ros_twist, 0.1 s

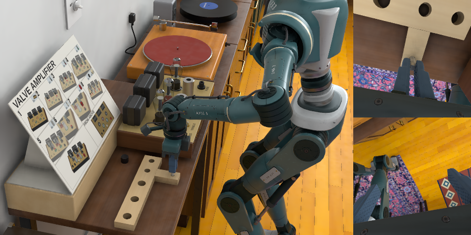R 244 -409 1072, 0 0 -100, 0 -100 0, 110. L 257 490 814, -1 0 -100, 19 -98 0, 9. Base. Camera -240 1680 1848, 32 -77 -55, -91 -41 4

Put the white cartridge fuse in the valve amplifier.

right_twist: {linear: {x: 0.000, y: 0.000, z: 0.000}, angular: {x: 0.00, y: 0.00, z: 0.00}}
right_gripper: {position: 0.110}
left_twist: {linear: {x: 0.020, y: -0.117, z: 0.155}, angular: {x: 0.00, y: 0.00, z: 0.00}}
left_gripper: {position: 0.000}
cmd_vel: {linear: {x: 0.000, y: 0.000}, angular: {z: 0.00}}
